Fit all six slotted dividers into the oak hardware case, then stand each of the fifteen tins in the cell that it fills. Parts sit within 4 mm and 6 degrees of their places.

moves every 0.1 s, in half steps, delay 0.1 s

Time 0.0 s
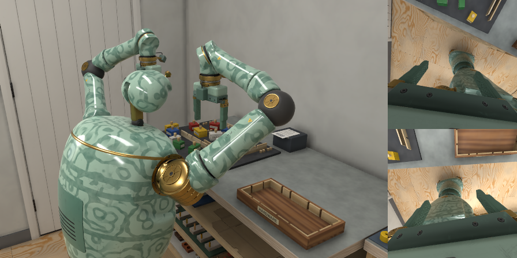C520 R512596517500600500565500424110e552566464 L455591585499600500566501425110e395568609

hold
R499494499 L499494499
R497482497e496484496 L497484497e491478489
R496468496501500499500e491468492 L496470496501500499500e485460484
R494458495e487458491 L496456493e487450482
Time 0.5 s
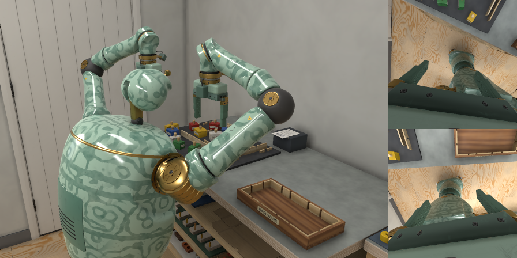C520 R511590517500600500565500424110e551562463 L455586584500600500566500425110e393564607

R497450497e483452489 L493444490501500499500e485444478
R500448500e483450489 L488438489503500497500e479444475
R500450500e484452491 L484440485504500496500e477448478
R499456499e487456491 L483446486504500496500e480454484
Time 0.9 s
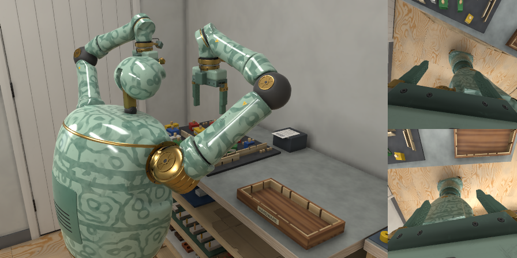C520 R511579517500600500565500424110e547551461 L452572582502600503566500425110e389551602

R500458500e487456491 L484446488504500496500e480454484
R501458501e487456491 L485446486503500497500e481452482
R501458499e488456492 L485448486503500497500e484454485
R501458499e488456492 L485448486503500497500e484456488
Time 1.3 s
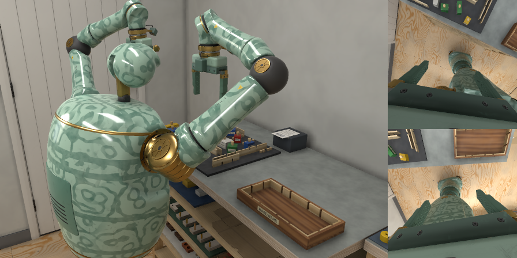C520 R511571517500600500565500424110e544541458 L449562579505600505566500425110e385541598

R501460501e488456495 L487450488503500497500e484456488
R501464501e491460495 L490456490503500497500e488460492
R501476501e496468496 L493468493e490468499
R501490501 L496486496e494484500
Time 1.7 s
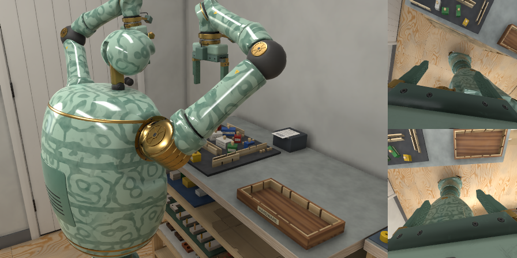C520 R512563517500600500565500424110e543533457 L447553577507600506566500425110e382532596

hold
R501500501499500501500
L500496500
hold
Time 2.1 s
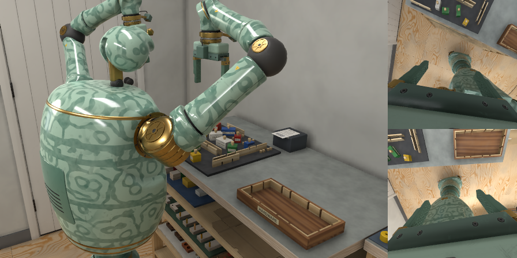C520 R512564518499600500565500424110e543533457 L447553577507600506566500425110e382532596

hold
B502503502
B506510505
B511518507
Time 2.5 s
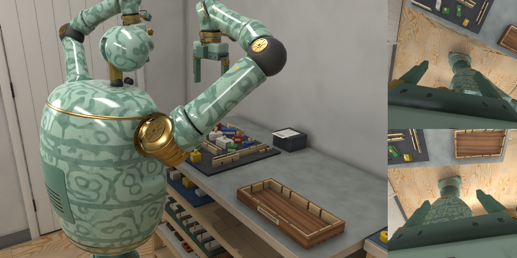C520 R512563519499600500565501424110e543533461 L446552578507600507567501425110e381531598

B516525511
B519531514
B522536516
B525540518
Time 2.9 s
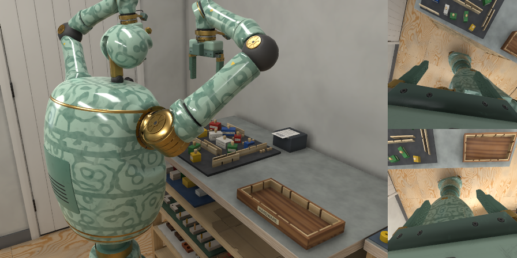C520 R507564539499600500568500427110e541533480 L439552595506600507570501428110e374531611

B526543519
B527544519
B527544519
R500498497 B526542518
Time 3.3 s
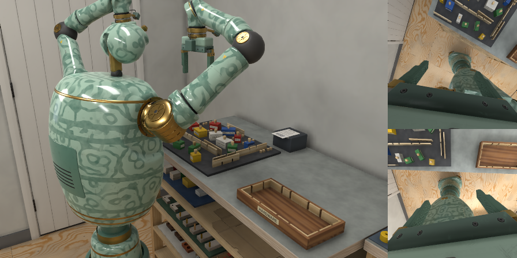C520 R500563566499600500573500431110e537533509 L429553618506600507574500432110e363531630

B524539517
B521535516
B518528513
B514522509
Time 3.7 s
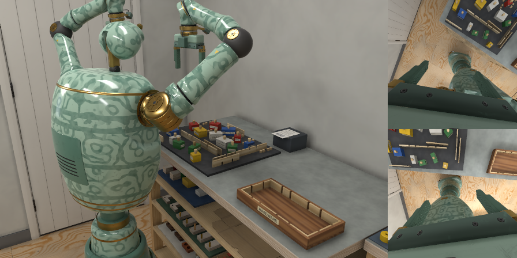C520 R492563588500600499576500435110e533533531 L419553637506600507577500436110e353531644

B509515506
B504507503
hold
hold
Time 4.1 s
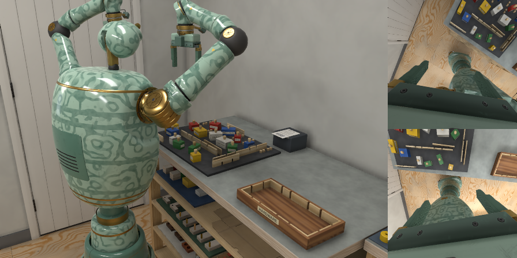C520 R491563591499600500576500436110e531533537 L417552639506600507577500437110e350531648

hold
hold
hold
hold
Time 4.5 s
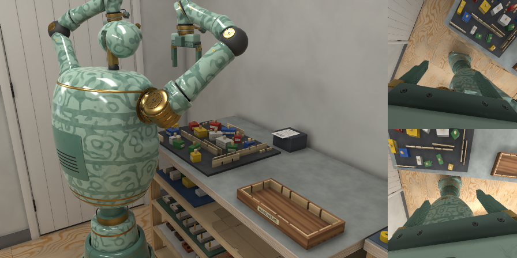C520 R491563591499600500576500436110e531533537 L417553640506600507577500437110e350531648

hold
hold
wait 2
R497500500
R496504502499502504500
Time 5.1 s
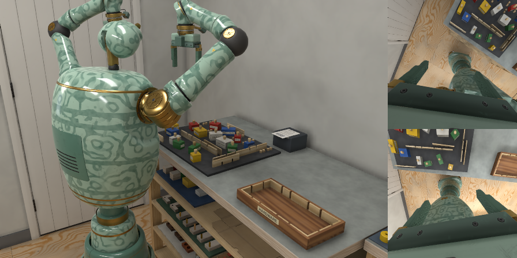C520 R491563591499600500576500436110e531533537 L417552639506600507577500437110e350531648

R490508505497506509500e503506506
R485510508498508511500e503506506
R481514509495510514500e505510510
R476516511494512519500e506512514
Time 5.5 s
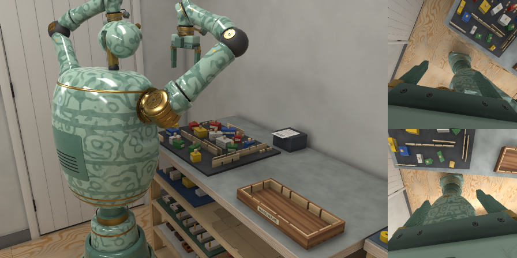C520 R489565593493600498573504432110e532534539 L417552639506600507577500437110e350532648

R471518514492516523500e509516517
R464520515491520527500e511520518
R460520517487524532500e509522519
R454518520483528536500e509526522
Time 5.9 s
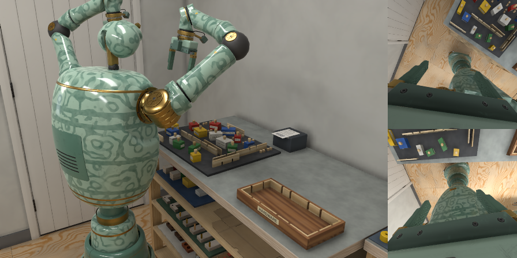C520 R482570596474596493562511422110e534538543 L417552639506600507577500437110e350531648

R447514522479532538500e511530524
R441510525475538542500e511532526
R439504531469544545500e512536525
R438496535461548551500e514540524
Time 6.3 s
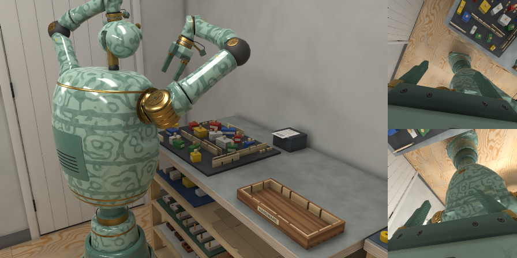C520 R470572601445582488536510407110e536545549 L417552639506600507577500437110e350531648

R439490542452552554500e511544529
R444484552444554554500e511548529
R453478563434556556500e510550528
R462476576423560559500
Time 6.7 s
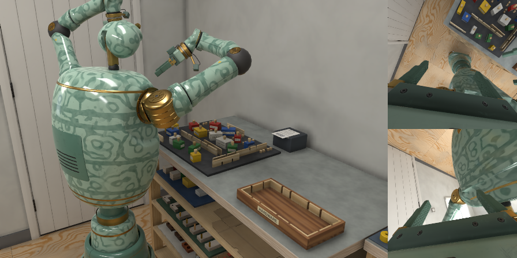C520 R457569612414549490499478402110e538554555 L417552639506600507578500437110e350531648

R476480590413560561500
R492486602405558564500
R508500611398558566500
R526522622386556569500
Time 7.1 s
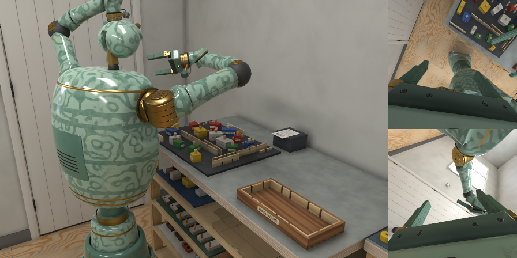C520 R453566632401505513488417445110e539568561 L417552639506600507577500437110e350531648

R541548629381554572500
R553576631377554577500
R560600624380554577500
R560614605388552571500
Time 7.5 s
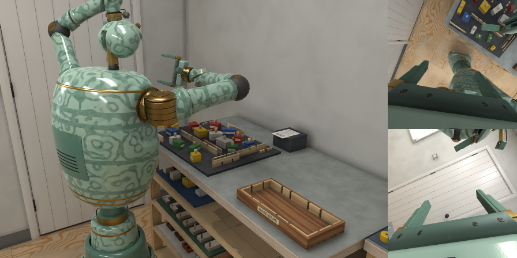C520 R463578661419486557536411529110e538582566 L417552639506600507577500437110e350531648

R557618583400552560500
R549610562413548547500
R543598542424544538500
R538584524433542528500
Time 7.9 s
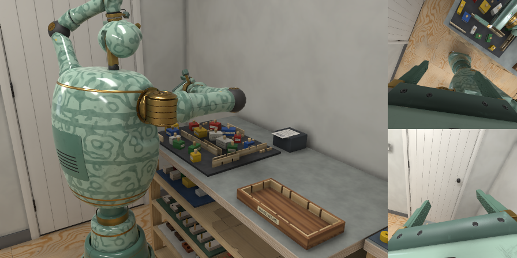C520 R475606679450514585582476552110e535592568 L417552639506600507577500437110e350531648

R534576510438538519500
R531566499443534515500e486526509
R528560488445530512500e485528510
R525558476449526507500e486524509
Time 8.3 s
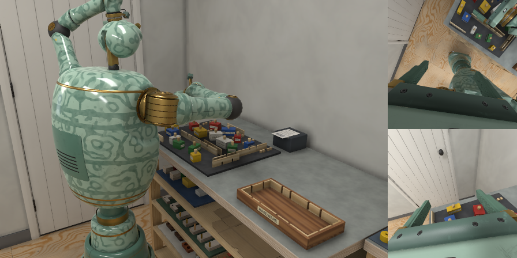C520 R481620679466543584593505535110e532600570 L417552639506600507577500437110e350531648

R523554469450520500500e485520510
R521550462452514496500e483516512
R521544460456508492500e483512512
R521540457457502487500e484508515
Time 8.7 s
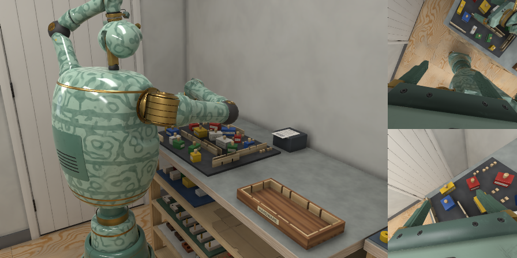C520 R487632672476571566597515518110e529604572 L417552639506600507577500437110e350531648

R522532455460496484500e484502518
R524526457463492482500e484502515
R524520460465488481500e482502516
R524514460468482481500e484500515
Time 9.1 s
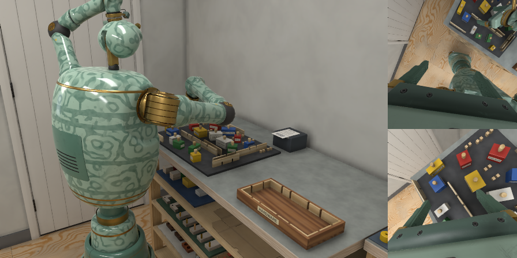C520 R492639663484589542598509518110e526605575 L417552639506600507577500437110e350531648

R524508462471480481500e484498515
R523504467474478484500e486496515
R520502470477478487500e486496515
R520498472480480487500e486496512
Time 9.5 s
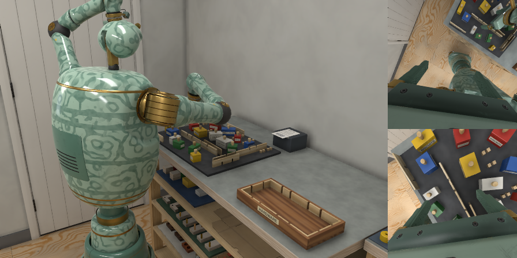C520 R497641655490597521595503532110e523605577 L417553639506600507577500437110e350531648

R518498475481480488500e488496510
R515498481484480491500e489498512
R515496484488482492500e492498509
R512496487490484493500e492496509
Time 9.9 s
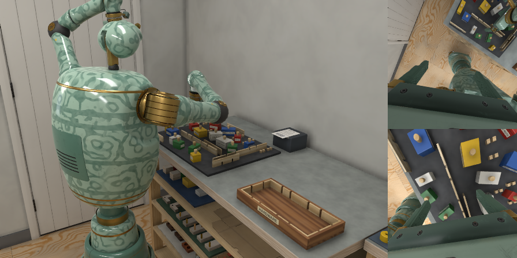C520 R501640650496600507589500546110e521605579 L417553639506600507577500437110e350531648

R508496488491488495500e493496507
R508498491493492496500e495498506
R507498493494494497500e496498504
R504498496497496497500e497500503
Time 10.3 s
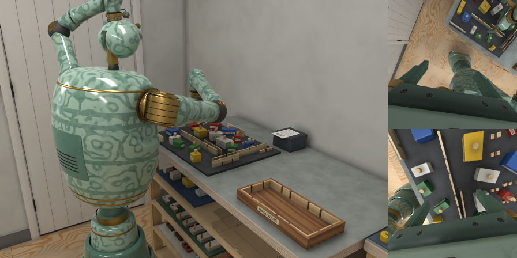C520 R503640648499600501585500553110e520604580 L417552639506600507577500437110e350531648

hold
hold
R497524500500498500460
R499548501500498500460
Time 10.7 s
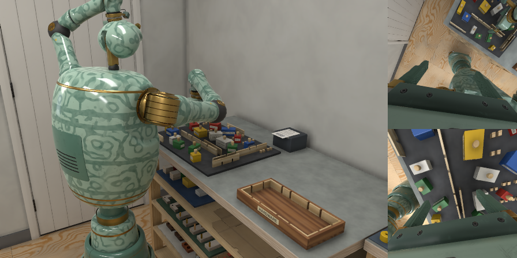C520 R503640648500600500584500554109e519606580 L417552639506600507577500437110e350531648

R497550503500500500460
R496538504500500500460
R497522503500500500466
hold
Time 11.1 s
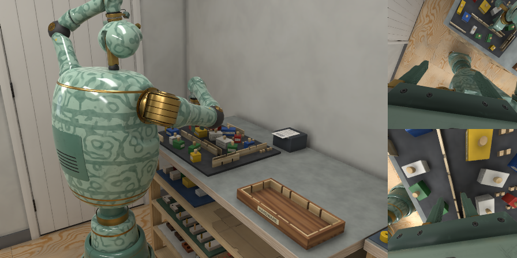C520 R503650649500600500584500555021e516611580 L417552639506600507577500437110e350531648

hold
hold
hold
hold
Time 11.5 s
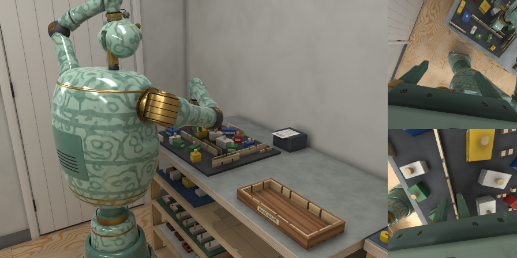C520 R503651649500600500584500555021e516611580 L417552639506600507577500437110e350531648

R495496485500502500500
R490494472
R491496478
R497498492500500500500
